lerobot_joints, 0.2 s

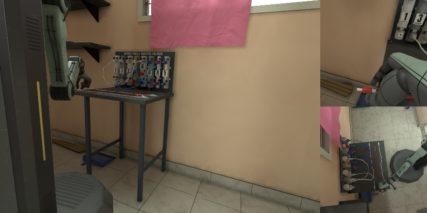R joints -27 6 118 -5 -78 49, 569 272 734, 11 47 -87, 97 -22 0, 10, tips 19 36 149, 21 76 150, 8 53 89, -14 48 80. Torso joints 455. Base. Camera -565 -648 887, 95 23 -20, 24 -97 5
{"j1.pos": -27.2, "j2.pos": 5.5, "j3.pos": 118.1, "j4.pos": -5.5, "j5.pos": -78.1, "j6.pos": 48.9, "grip.pos": 8, "thumb_x.pos": 19.0, "thumb_y.pos": 35.9, "thumb_z.pos": 148.7, "index_x.pos": 20.7, "index_y.pos": 76.2, "index_z.pos": 149.8, "middle_x.pos": 8.2, "middle_y.pos": 53.0, "middle_z.pos": 89.3, "ring_x.pos": -13.7, "ring_y.pos": 48.5, "ring_z.pos": 79.9, "t1.pos": 455.3, "forward.pos": 0.0, "left.pos": 0.0, "turn_left.pos": 0.0}

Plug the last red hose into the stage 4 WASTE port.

{"j1.pos": -26.1, "j2.pos": 7.0, "j3.pos": 116.5, "j4.pos": -1.5, "j5.pos": -78.7, "j6.pos": 41.9, "grip.pos": 9, "thumb_x.pos": 19.0, "thumb_y.pos": 36.1, "thumb_z.pos": 148.7, "index_x.pos": 20.5, "index_y.pos": 76.2, "index_z.pos": 149.9, "middle_x.pos": 8.2, "middle_y.pos": 53.0, "middle_z.pos": 88.7, "ring_x.pos": -13.6, "ring_y.pos": 47.9, "ring_z.pos": 79.9, "t1.pos": 455.3, "forward.pos": -0.1, "left.pos": 0.0, "turn_left.pos": 0.0}
